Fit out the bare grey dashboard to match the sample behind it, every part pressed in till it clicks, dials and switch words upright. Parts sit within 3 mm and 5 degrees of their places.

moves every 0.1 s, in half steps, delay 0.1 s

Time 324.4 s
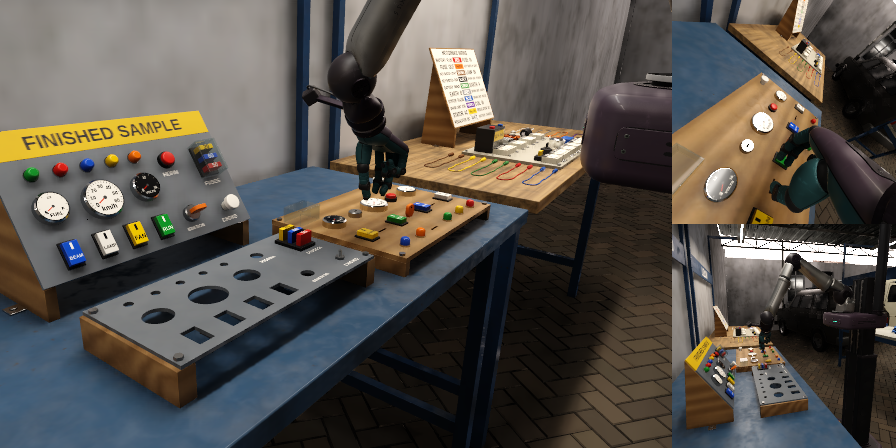C519 R521565490500600500558500582021t516530623i523566625m506566624r490541565l479539559e545435445

R603504605t499494501i501502500m500503501r500500501l500500501
R602510603500500500500i500502501m500503501r500500501
R596528595i500503501
R585548585t500497501
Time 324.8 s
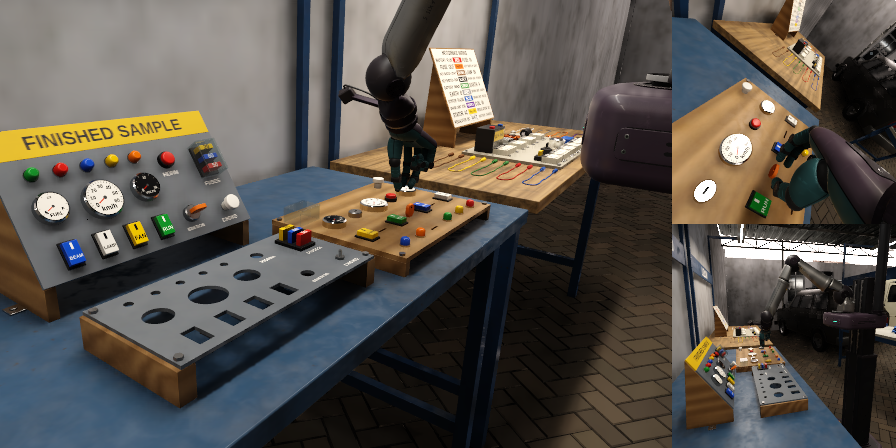C519 R537566506500600500558500582026t515527624i524568625m506568625r490540566l479539559e553437453

R560562559
R535566533
R515554513
R505538502
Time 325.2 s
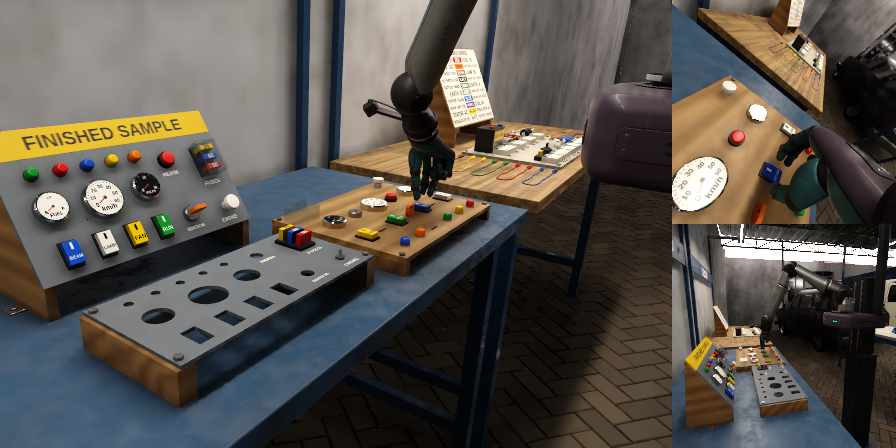C519 R546574515500600499558501582029t515525624i523569625m506569625r490540566l479539559e555443458

R503520501
hold
R502502499
hold
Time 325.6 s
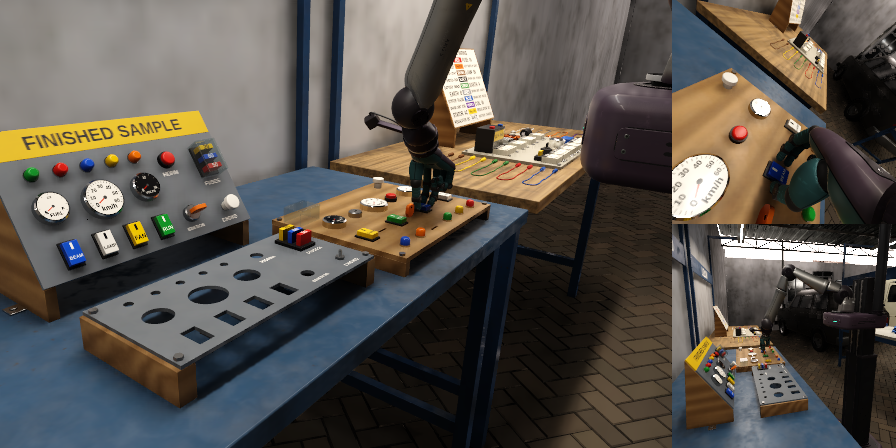C519 R546579516500600500558500582029t515525624i523569625m506569625r490540566l479539559e554447459

hold
hold
hold
R500500496
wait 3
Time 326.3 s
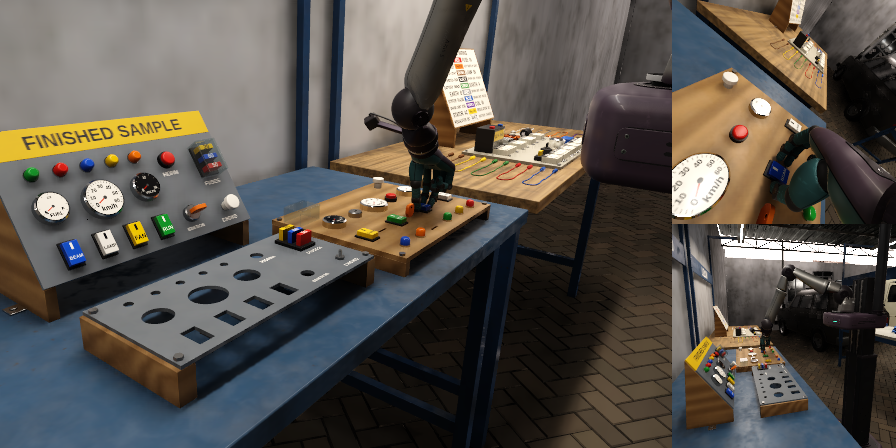C519 R546579515500600500558500582029t515525624i523569625m506569625r490540566l479539559e554447459

hold
Rt500506500i500496500m500495500
hold
Ri500496500m500495500
Rt500504500i500495500m500495500
Rt500499500m500499500
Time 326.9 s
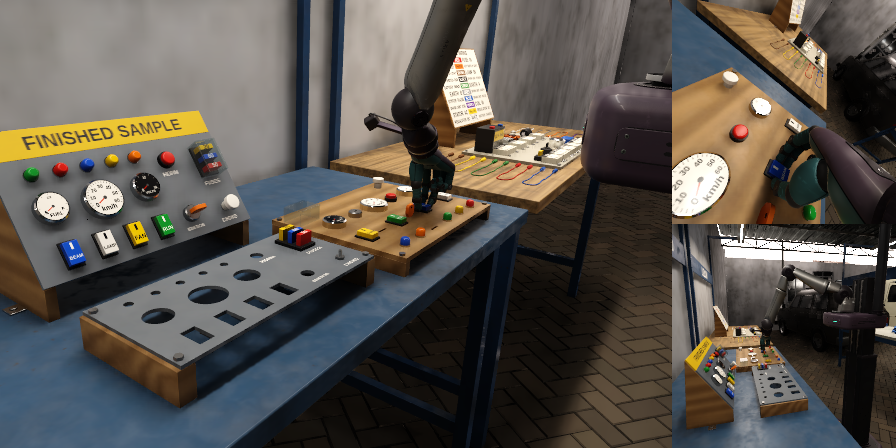C519 R546579515500600500558500582020t515530625i523565625m506564626r490540566l479539559e554447459

Rt500501500i500499500m500499500
Rt501513496i499496498m500494497r500500499l500500499
Rt503525491i499491497m499489495r500500497l501500497
Rt504532487i498486495m499485493
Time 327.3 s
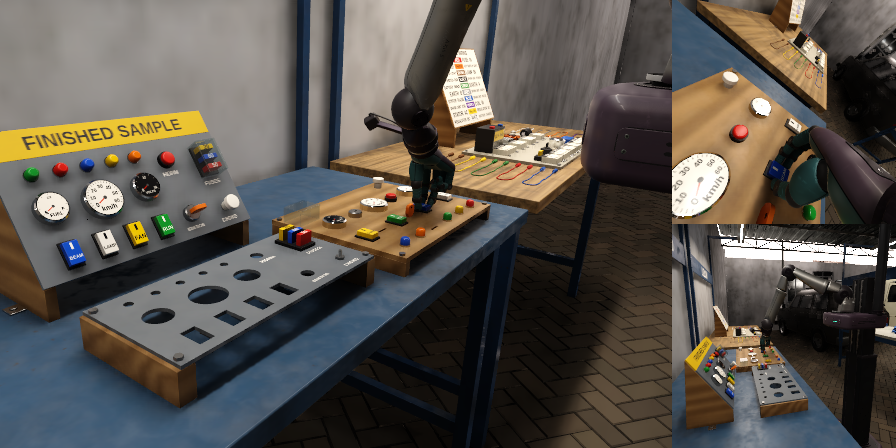C519 R546579515500600500558500582018t515530625i523563625m506563626r490540566l479539559e554447459

Rt503530487r500500497
R502496499t503529488i498485495m499484493r500500497l501500498
R502492499l501500498
R502486499r500500497l500500498
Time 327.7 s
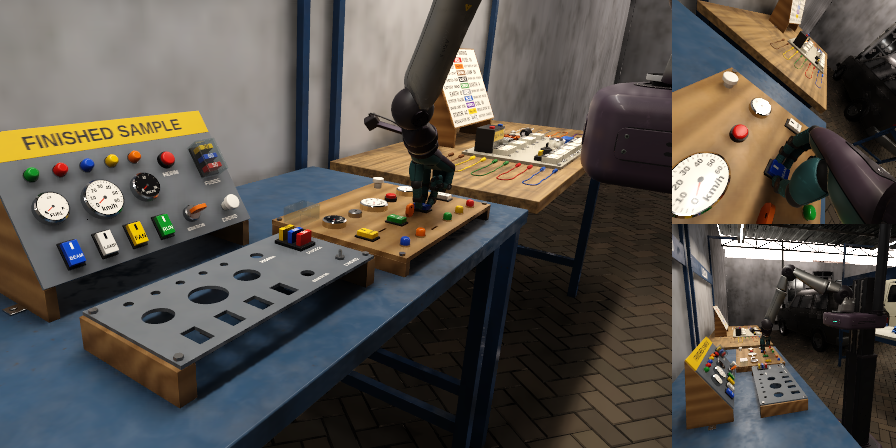C519 R546579515500600500558500582015t516533624i524563625m506562625r490540562l479539556e554447459

R501478497r500500497l500500498e499484492
R501466497
R501456497m500485493r500501498l500501498
R497442493
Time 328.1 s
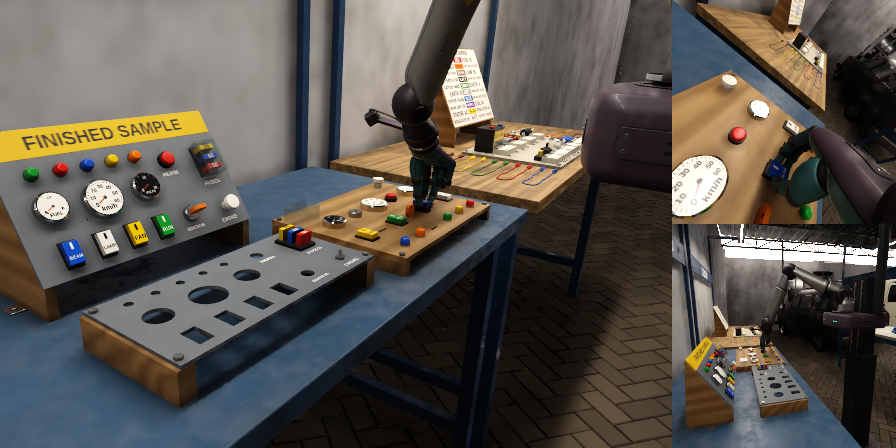C519 R546576515500600500558500582015t515532624i524563625m506562625r490540559l479539553e554445458

R491426484
R477420460r499501499l500501499
R458426427
R439446396
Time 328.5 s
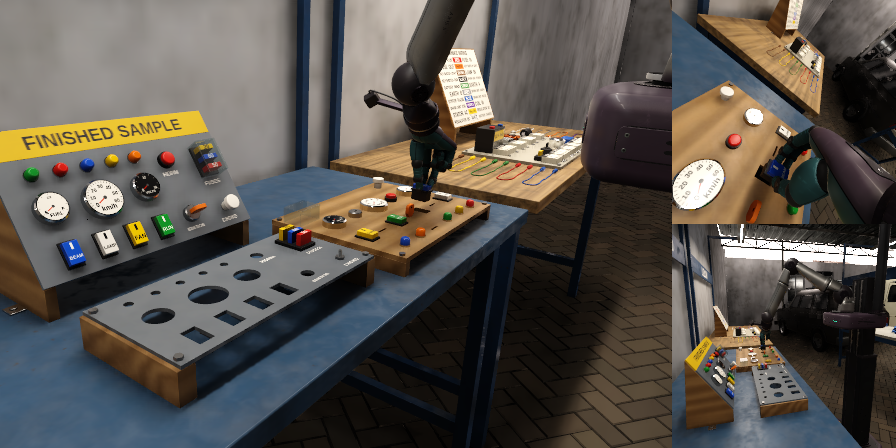C519 R545566514500600500558500581015t515532624i524562625m507562625r490541558l479540552e556437455

R428468379r500501499l500501499
R423484370
R423494368
R422496366e448490443
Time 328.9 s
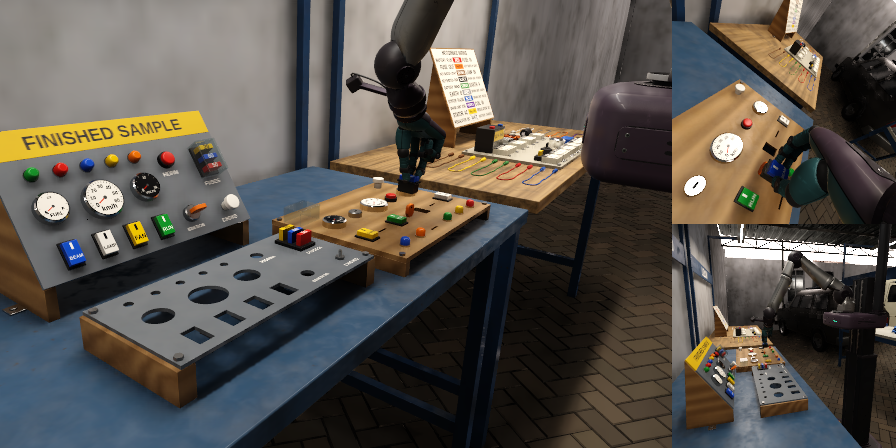C519 R533559494500600500558500582015t515532624i524562625m507562625r490542556l478542551e550429444

R422498366e446496443
R422498366e448500443
R422500366
R423500368
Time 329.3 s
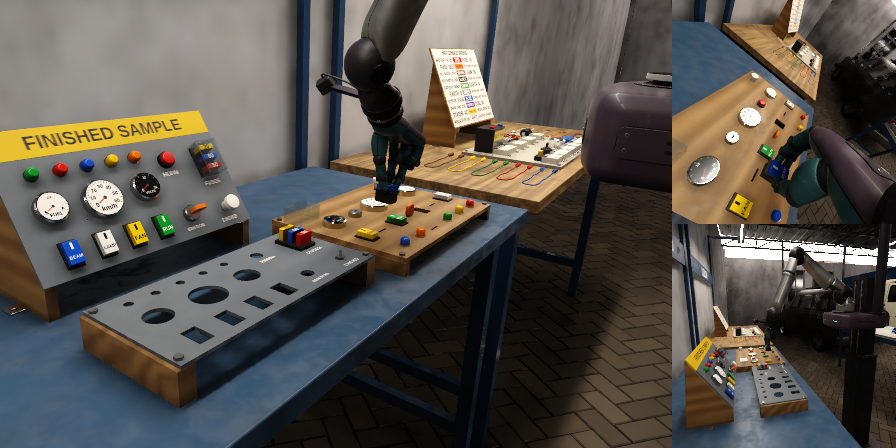C519 R520559474500600500558500582015t515532624i524562625m507562625r490542556l478542551e542428435

R422500366
R422498366
R422498366
R423498368
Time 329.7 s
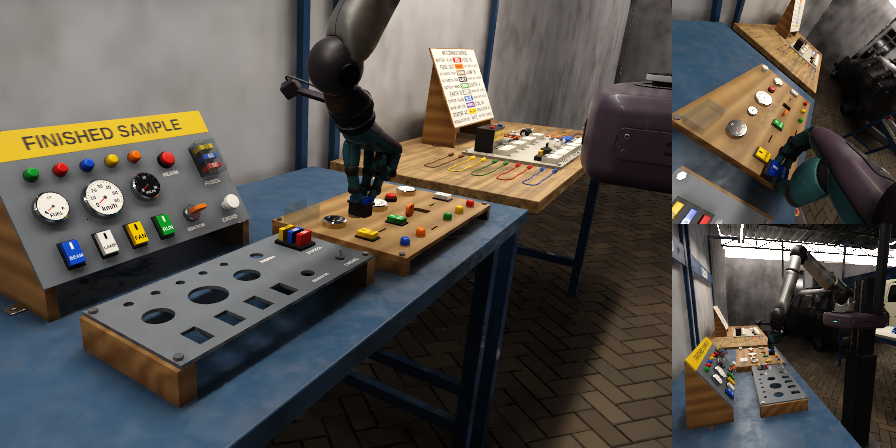C519 R508559454500600500558500582015t515532624i524562625m507562625r490542556l478542551e535430427

R423500368
R423500368e450528439
R423500368e451532435
R423498368
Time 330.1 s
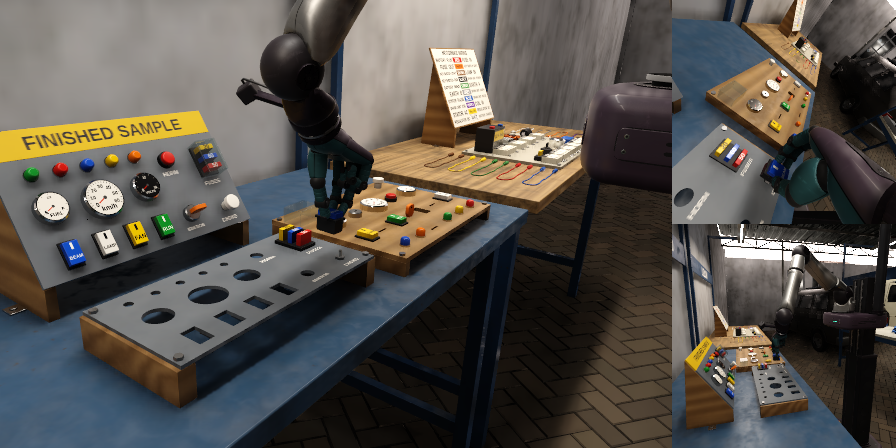C519 R495559433500600500558500582015t515532624i524562625m507562625r490542556l478542551e527434418

R423498368
R422498366
R423500368
R424500367
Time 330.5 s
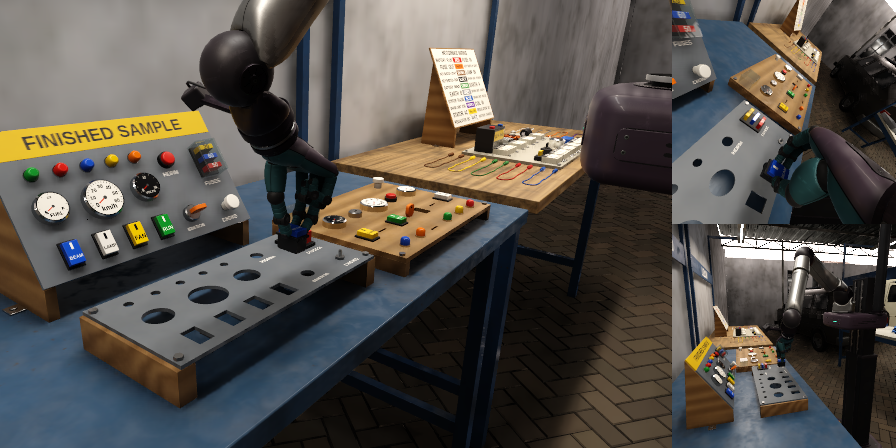C519 R482559413500600500558500582015t515532624i524562625m507562625r490542556l478542551e520441408

R424500367
R424504367
R426512371e464574411
R436524388
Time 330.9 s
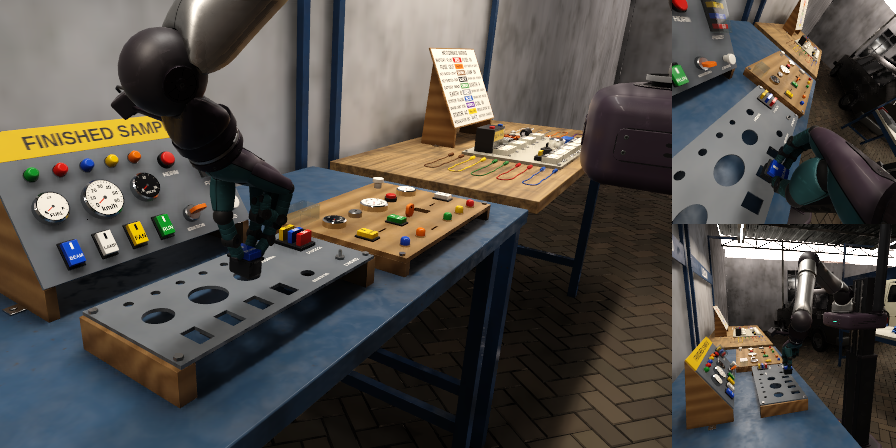C519 R469560393500600500558500581015t515532624i524562625m507562625r490542556l478542551e514451396

R454540418
R473544451
R487540477
R496526491
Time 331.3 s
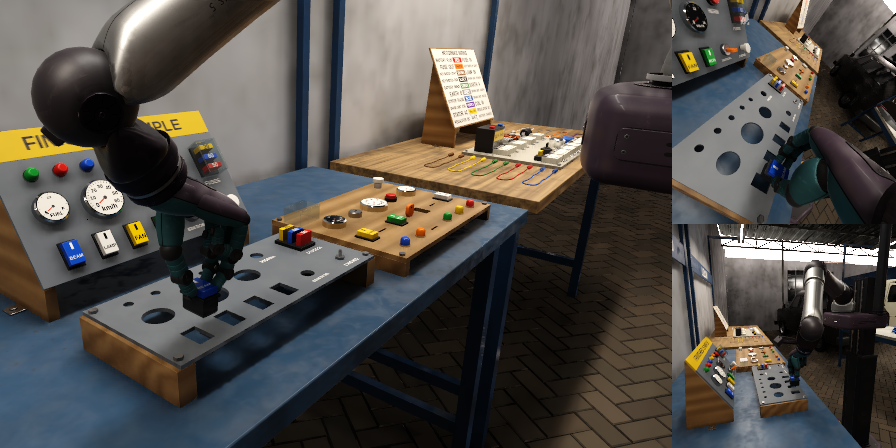C519 R462565380500600500558500581015t515532624i524562625m507562625r490542556l478542551e511459389

hold
hold
R503500501
hold
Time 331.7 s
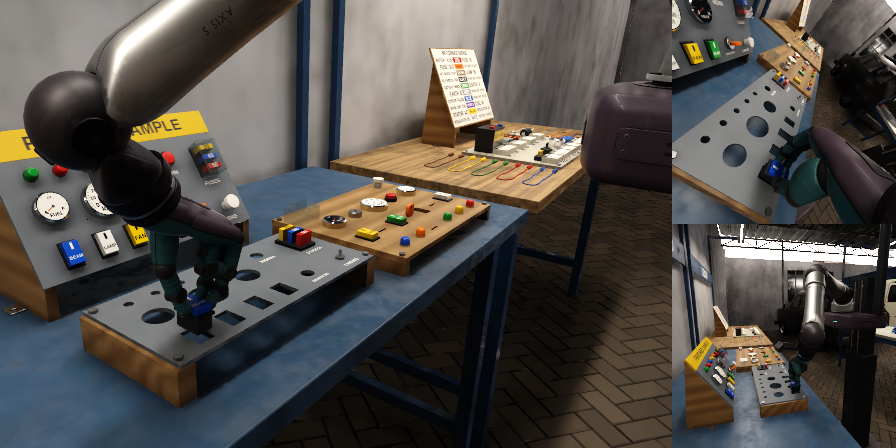C519 R461568379500600500558500582015t515532624i524562625m507562625r490542556l478542551e510463387

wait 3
R503498503
hold
hold
R503496503
hold
hold
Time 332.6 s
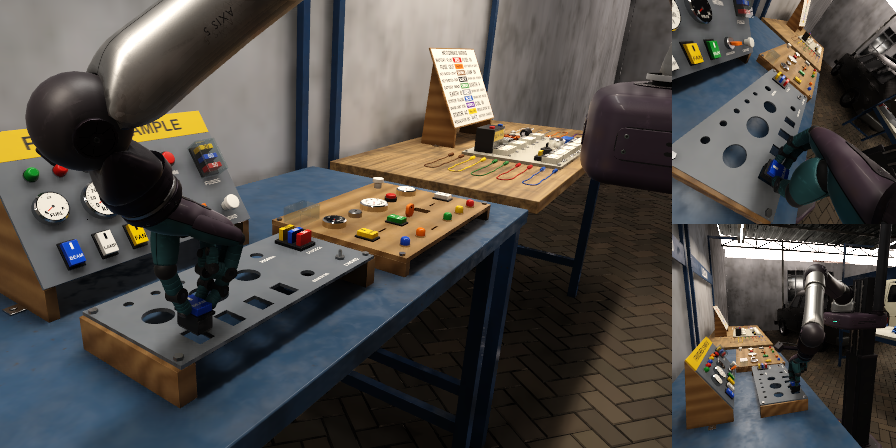C519 R461568380500600500558500582015t515532624i524562625m507562625r490542556l478542551e510463388

R504498500
hold
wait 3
R502504499503500497500
R503510497506500493500
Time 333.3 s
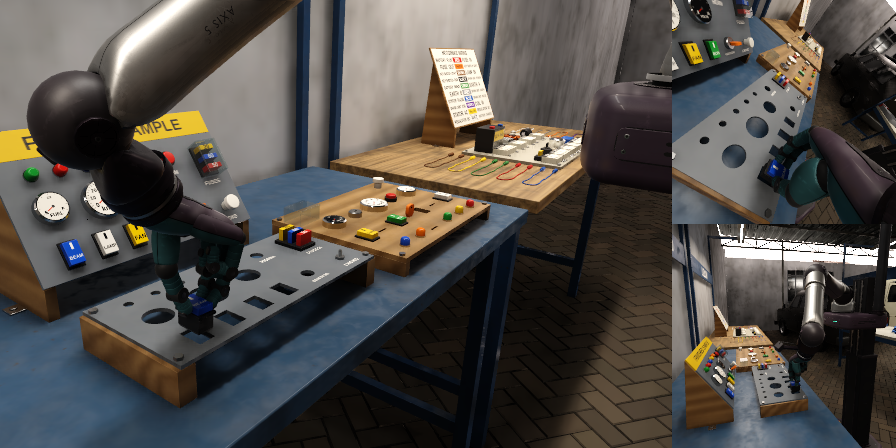C519 R462568380500600500558500582015t515532624i524562625m507562625r490542556l478542551e510462388

R503518497
R503520497
hold
hold
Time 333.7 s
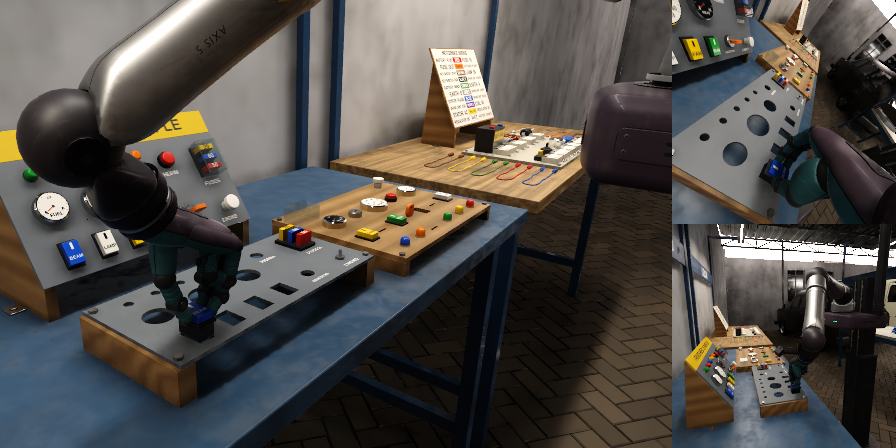C519 R461571379503600502558496581015t515532624i524562625m507562625r490542556l478542551e509466386

hold
hold
R503512501
R503524501
R503532501
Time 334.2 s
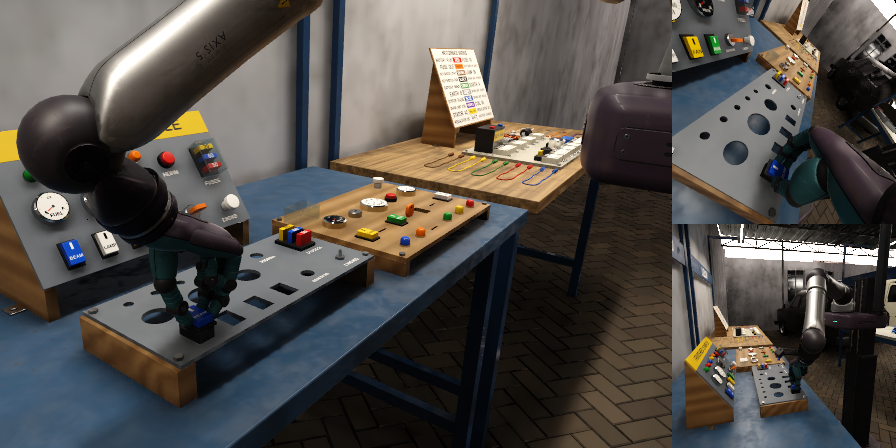C519 R462572379503600503558496582015t515532624i524562625m507562625r490542556l478542551e509469385

R503528501t504529488r500501499
R504524500
R504520500
hold
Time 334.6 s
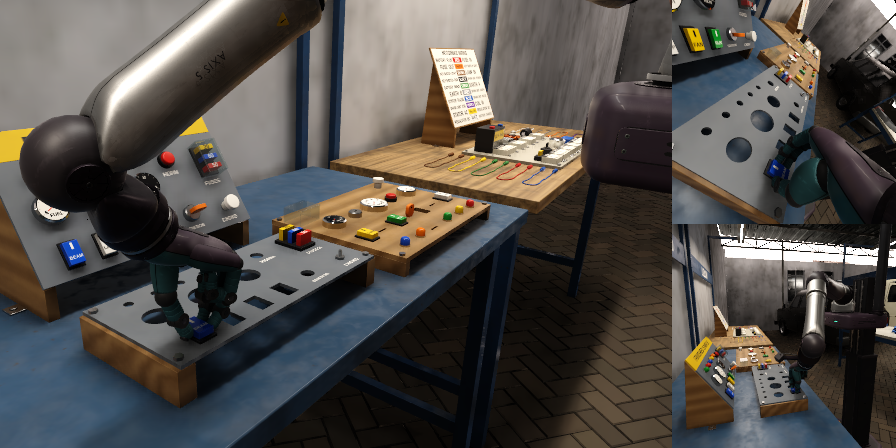C519 R462575379503600503558496582015t515532624i524562625m507562625r490543556l478542551e508471385

hold
hold
R502510499t502523491i498490496m499489495
R503502501t501508498i499496499m499496499
R503500501t500499500i500501500m500501500
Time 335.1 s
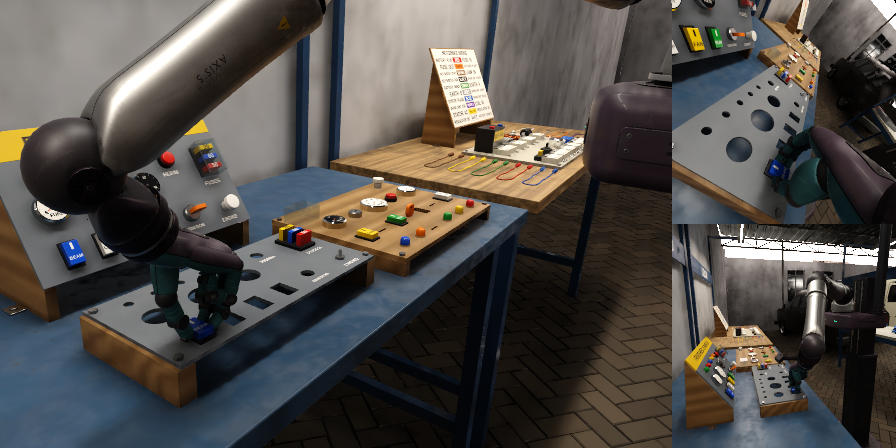C519 R462576379503600503558496581015t515532624i524563625m507563625r490543556l478542550e508471385

R504496500t500496500i500503500m500503500
R504484500t500495500i500505500m501505500
R506466504t500493500i500506500m500506500r500498504l500498504
R517446523i500503500m499503500r500499503l500499503
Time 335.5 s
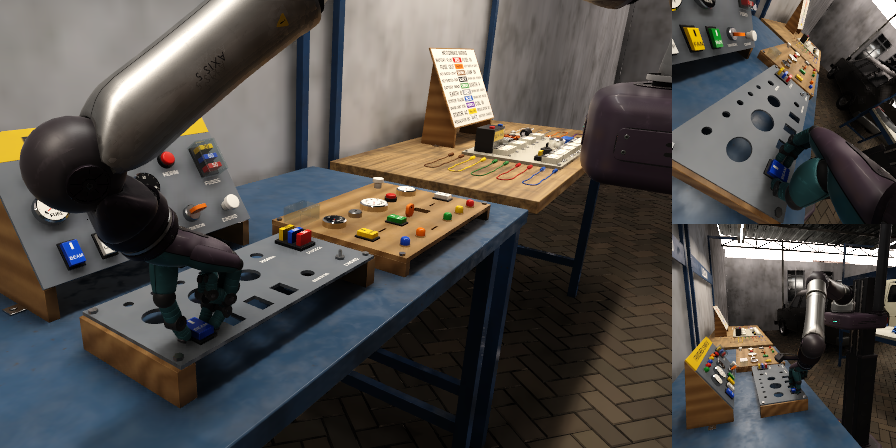C519 R462575379503600503558496582024t515528624i524567625m507567625r490543556l478542551e509471385

R533438549t500498500r500498507l501498506e515420537
R554448581r500499504l501499503
R570464606l500500502
R580480624500500500500r500500502l500500502
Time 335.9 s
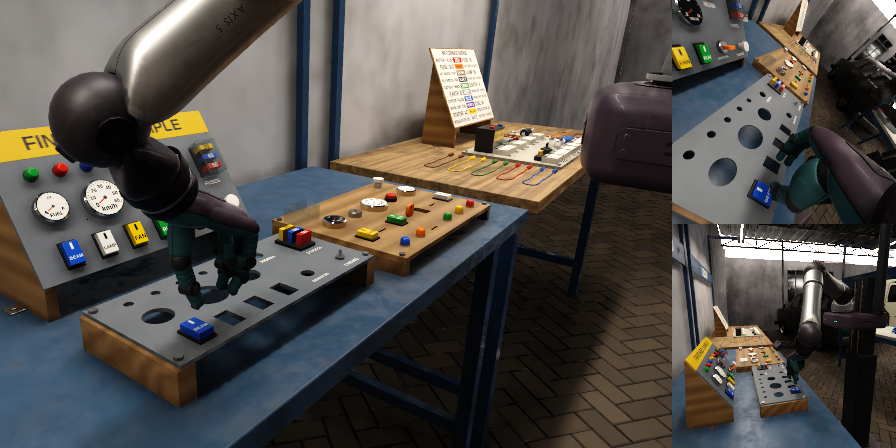C519 R466567387502600502558497582029t515524624i524569625m506569625r490540562l479539556e510460390

R584490631r500500502l501499503
R586494632r500500502
R586496632500500500500r500500502l500500502e538444573
R586496632r500500502e540448570
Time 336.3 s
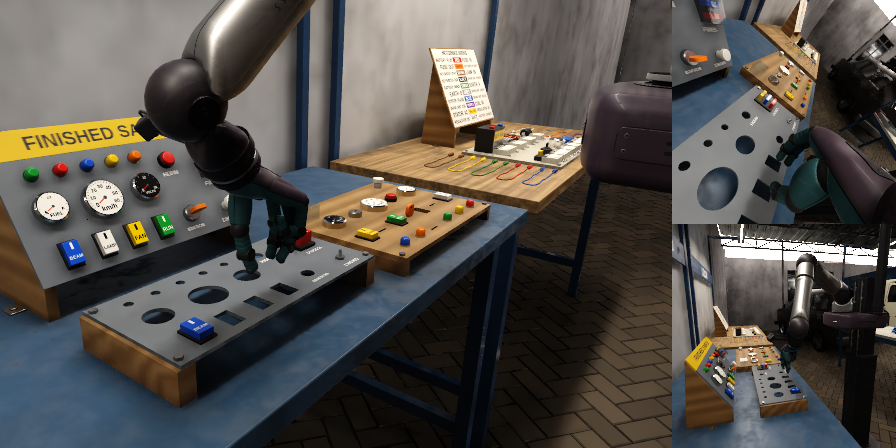C519 R479565406502600502558497582029t515525624i524569625m506569625r490540565l479539559e515448403

R587498634e541454567
R587498634500500500500e541460567
R587498634e543462566
R586498632498500501500e544466563
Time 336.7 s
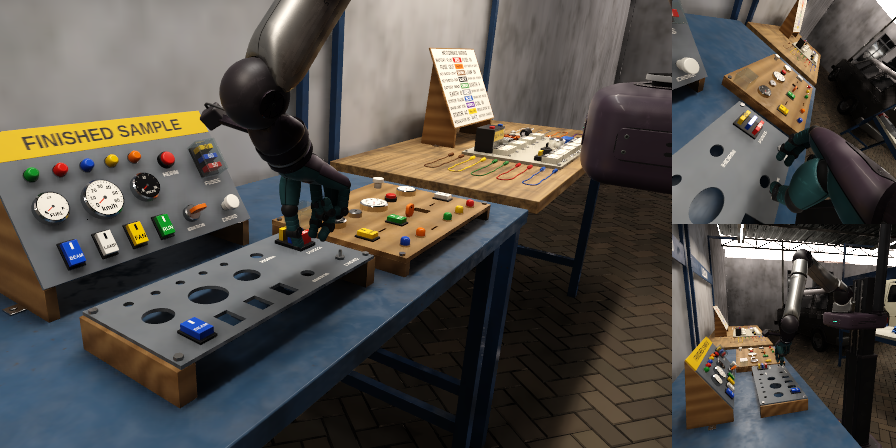C519 R493565430502600502557497582029t515525624i524569625m506569625r490540566l478539560e523439417

R586498632
R586498632
R586498632
R586498632
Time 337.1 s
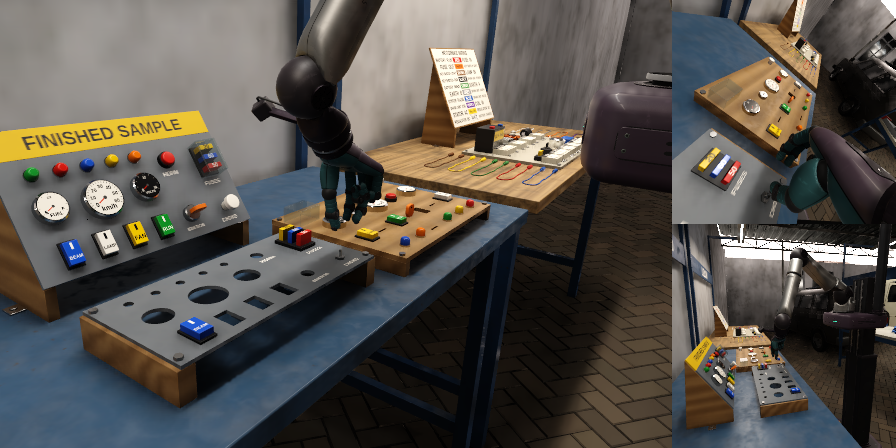C519 R506565450502600501557498582029t515525624i524569625m506569625r490540566l478539560e531435426

R586498632501500502500
R586498632
R586500632
R586500632
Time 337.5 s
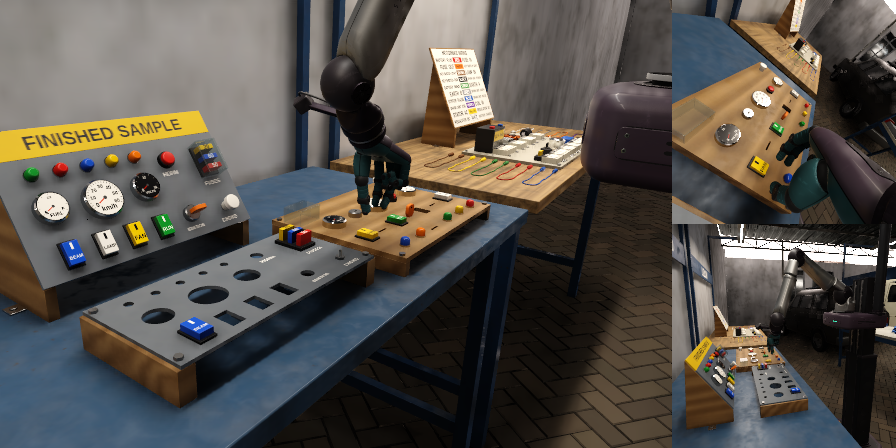C519 R519565470501600501557498582029t515525624i524569625m506569625r490540566l478539560e538433436

R586498632498500501500e549500555
R586498632
R585498633
R585498633
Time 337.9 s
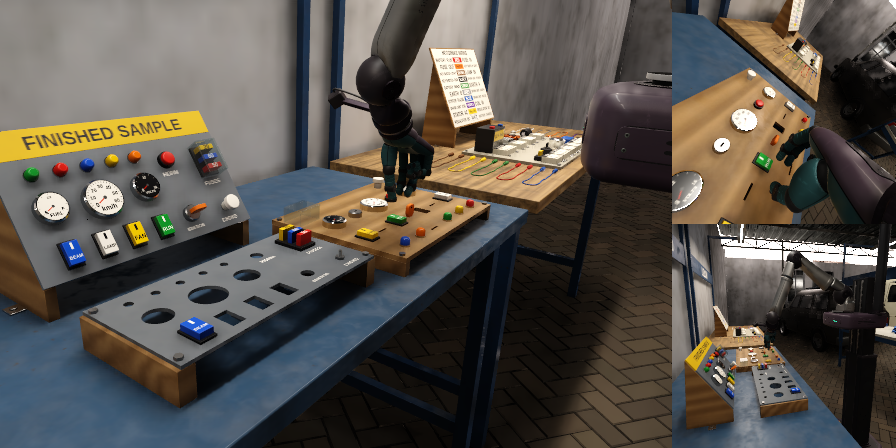C519 R532565491501600500557499582029t515525624i524569625m506569625r490540566l478539560e546433444

R586498632
R586498632501500502500
R586498632
R586500632
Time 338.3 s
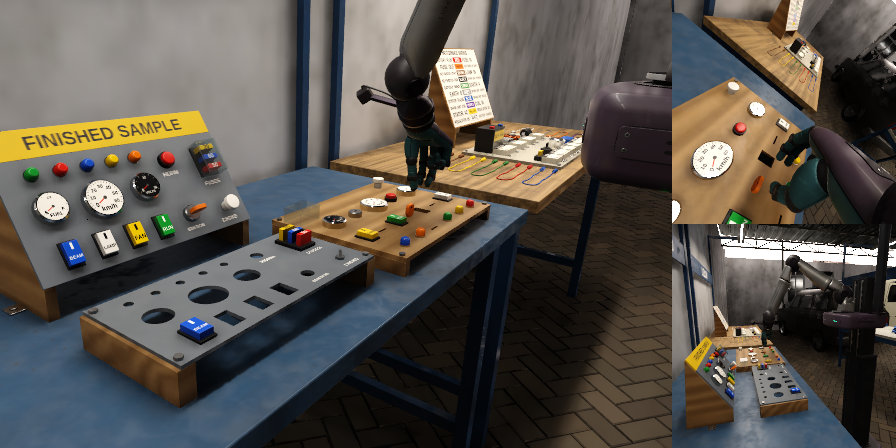C519 R543565509501600500557500582029t515525624i524569625m506569625r490540566l478539560e553435451

R586506630
R581522626
R574540614e548568557
R555560583e526576548
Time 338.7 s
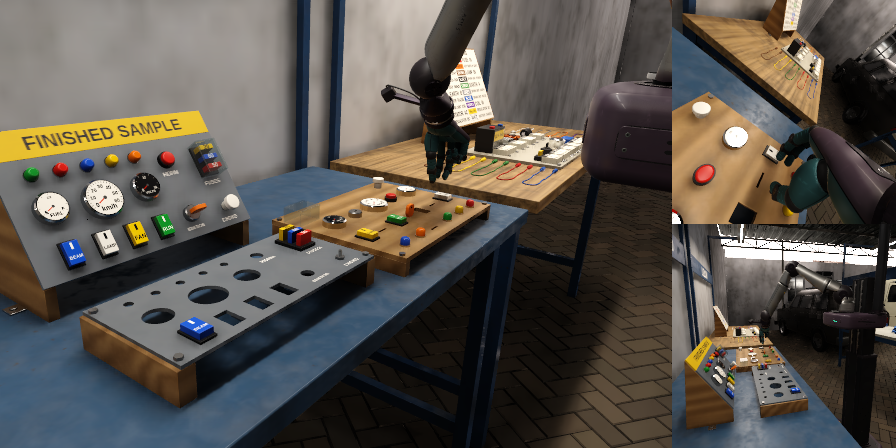C519 R558568531500600500557500582029t515525624i524569625m506569625r490540566l478539560e566442463

R534568550e508574536
R516560521e495558522
R505542506e491540513
R502524499e492522506
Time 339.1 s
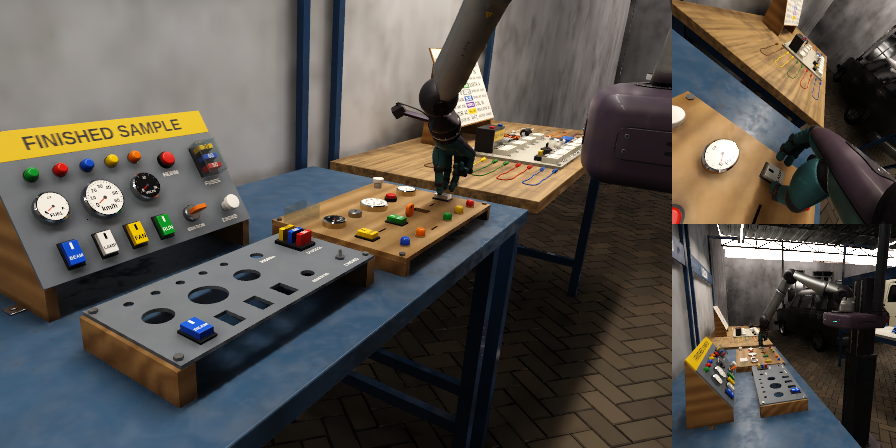C519 R562577538500600500557500582029t515525624i524569625m506569625r490540566l478539560e567452467

Re495512502
hold
hold
hold
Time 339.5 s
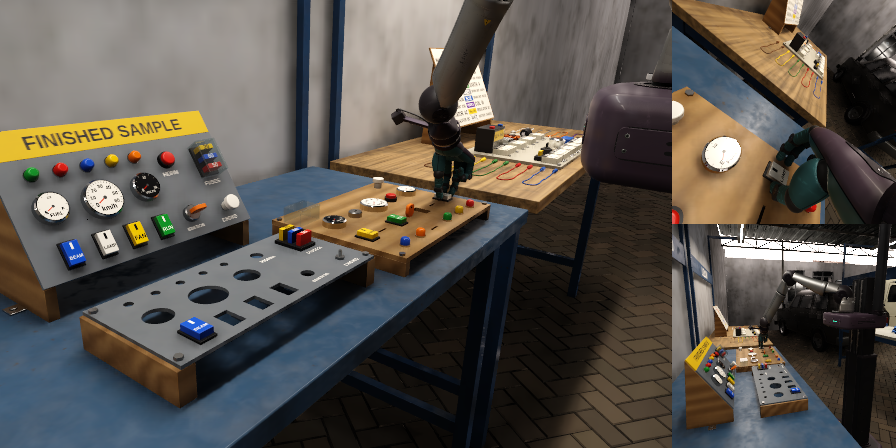C519 R562579538500600500557500582029t515525624i524569625m506569625r490540566l478539560e566453468

hold
hold
hold
R498498496
hold
hold
R500498496
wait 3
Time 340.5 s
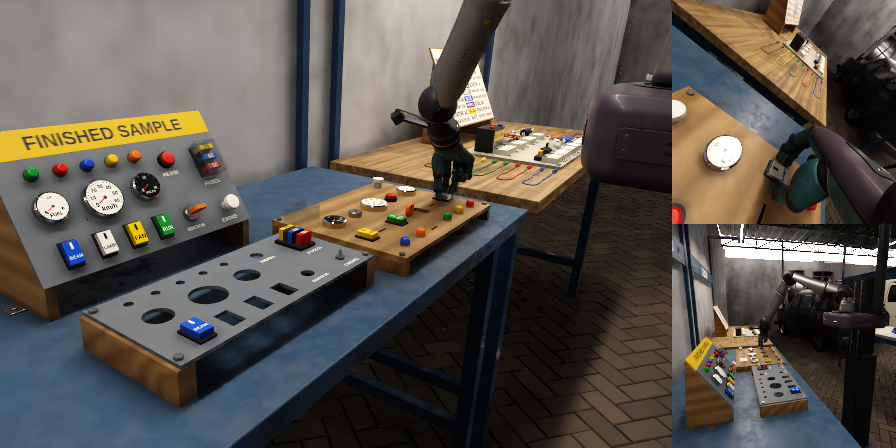C519 R562579537500600500557500582029t515525624i524569625m506569625r490540566l478539560e566453468

Rt500504500i500496500m500496500
hold
Rt500504500i500496500m500496500
Rt500503500i500496500m500496500
Rt500503500i500496500m500496500
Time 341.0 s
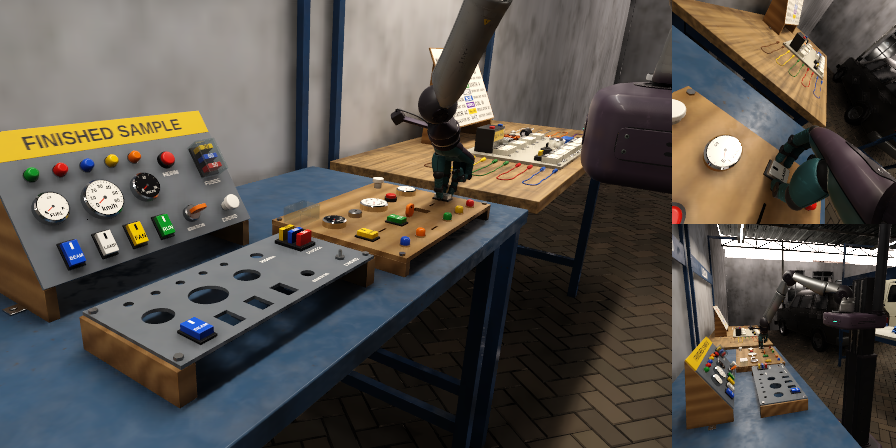C519 R562579537500600500557500582022t515528624i524565625m506565625r490540566l478539560e566453468

Rt500503500i500495500m500496500
Rt500503499i499498499m500499499
Rt501515495i498494497m500494497r500500498l501500498
Rt503526490i498489496m499489495r500500497
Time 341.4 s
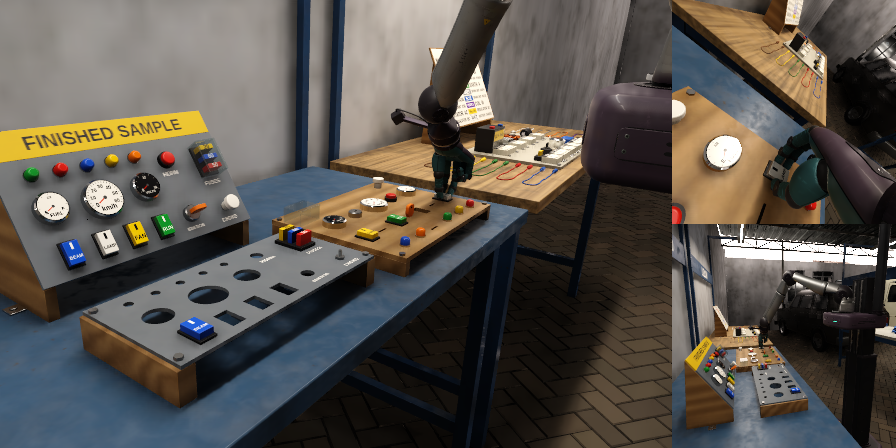C519 R562579537500600500557500582018t515529624i524562625m506562625r490540566l478539560e566453468

Rt503529488i498486495m499487494l501500497
Rr500500497
R501494497t503527489i498485495m500486494r500500497l501500497
R501490497r500500497
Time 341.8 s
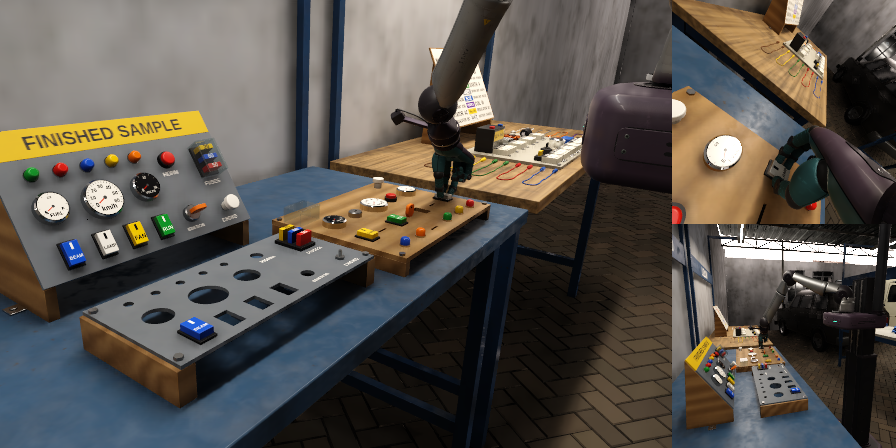C519 R562579537500600500557500582015t515532623i524562625m506562624r490540562l479539557e566453468

R501482497r500500497l500500498
R502474499r500500497l500500498
R500462500
R499450498r500501498l500501498
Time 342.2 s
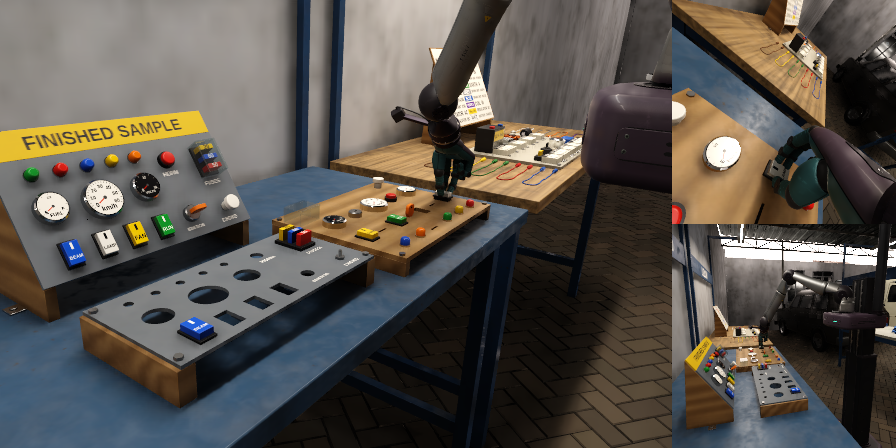C519 R562576537500600500557500582015t515532623i524562625m507562625r491540559l479539554e567451467

R494434487
R488420473
R468420444r499501499l500501499e489424457
R448432414498500501500e471426445
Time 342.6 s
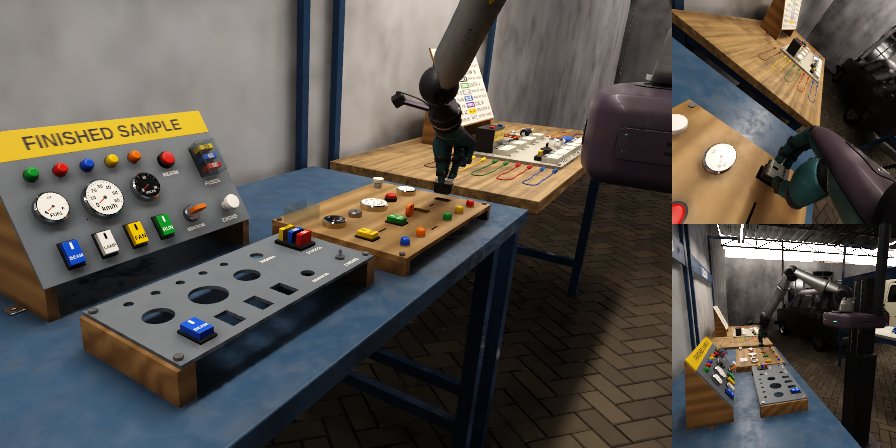C519 R561568536500600501557500582015t515532623i524562625m507562625r491541558l479540552e568444465

R431456386e453436440
R424474372r500501499l500501499
R422488366
R421494365
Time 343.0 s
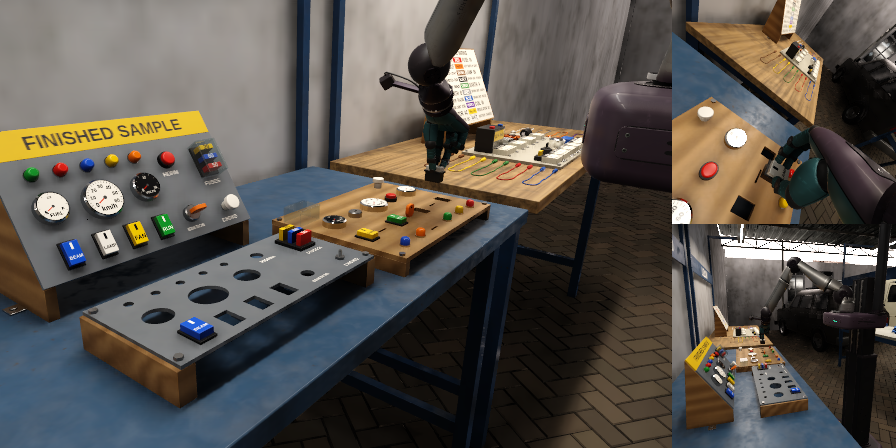C519 R552560522500600500557500582015t515532623i524562625m507562625r490542557l478541551e563434456

R419498365
R419498365
R419500365
R419500365
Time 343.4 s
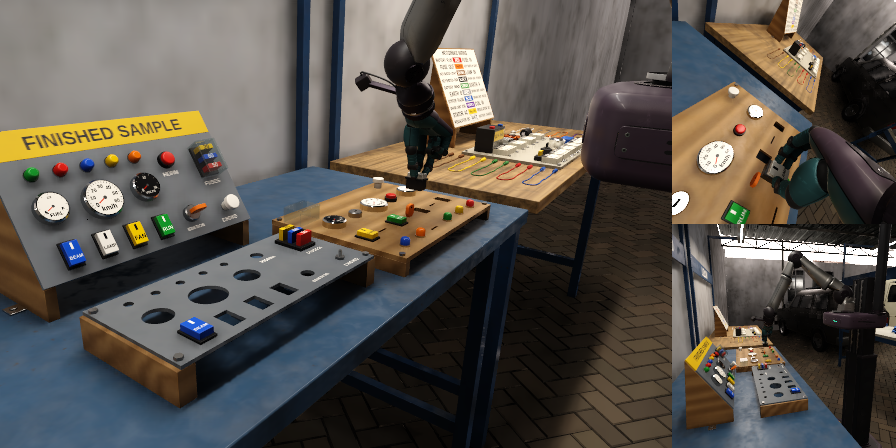C519 R537559499500600500557500582015t515532623i524562625m507562625r490542556l478542551e552429445

R421500365
R421500365
R421498365e447500441
R419498365
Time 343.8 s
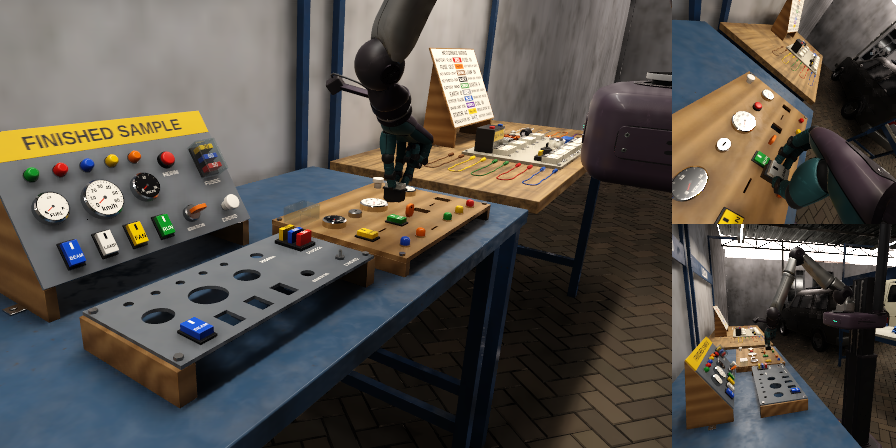C519 R524559478500600500557500582015t515532623i524562625m507562625r490542556l478542551e544428437

R420498367
R422500366
R422500366
R422500366
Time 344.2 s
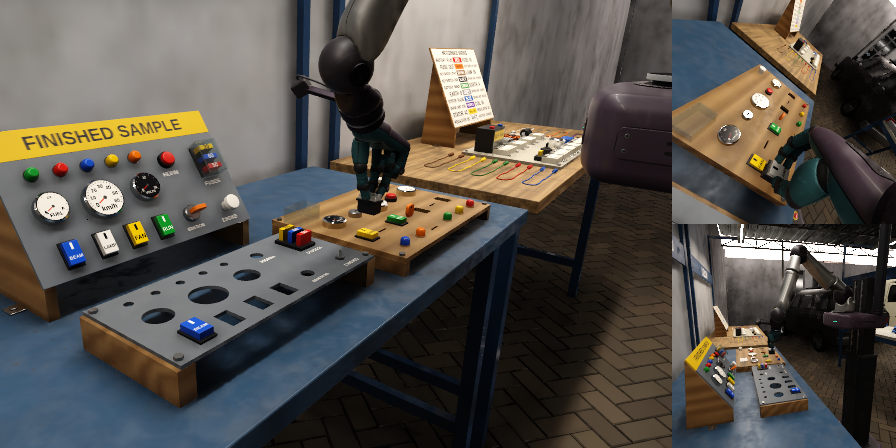C519 R511559458500600500558500582015t515532623i524562625m507562625r490542556l478542551e536429428

R419500365
R419498365
R422498366
R422498366e451534435
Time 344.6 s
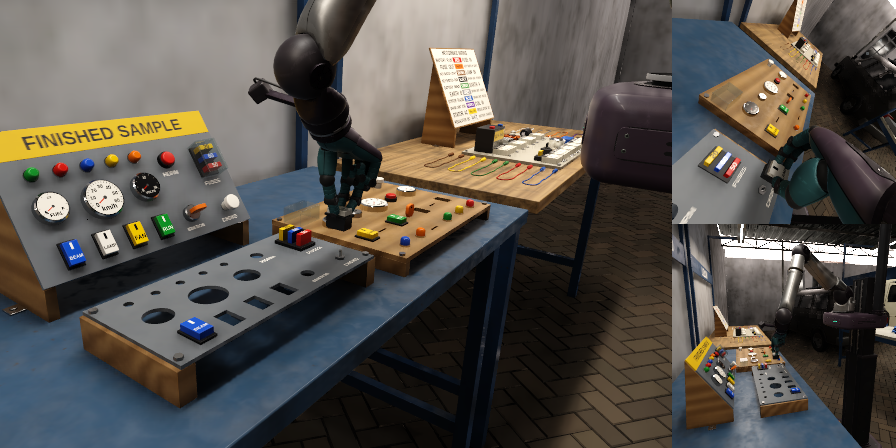C519 R500559440500600500557500582015t515532623i524562625m507562625r490542556l478542551e531432422

R422500366
R422500366
R422500366
R422500366
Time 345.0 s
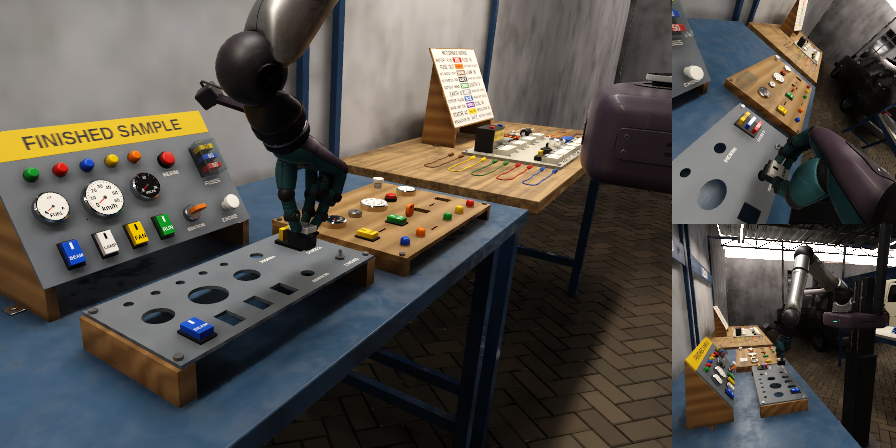C519 R487559419500600500558500582015t515532623i524562625m507562625r490542556l478542551e523437412

R423506368
R425516374
R440530398
R459544429
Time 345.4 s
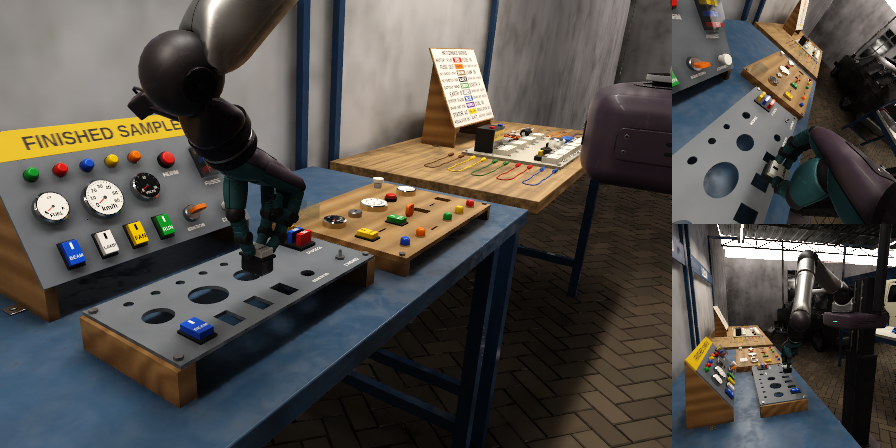C519 R474560399500600500558500582015t515532623i524562625m507562625r490542556l478542551e516446402

R480544461e478552462
R492536482
R499520494
hold
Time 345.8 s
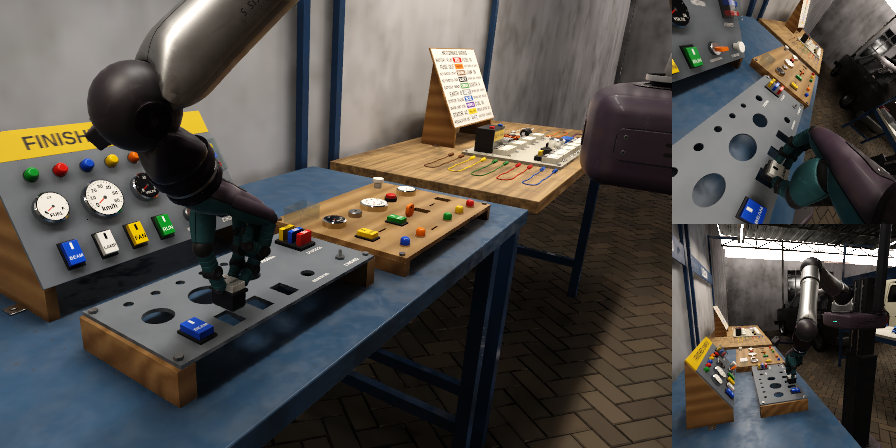C519 R469567389500600500558500582015t515532623i524562625m507562625r490542556l478542551e512455395

hold
hold
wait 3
R505498502
R506498504
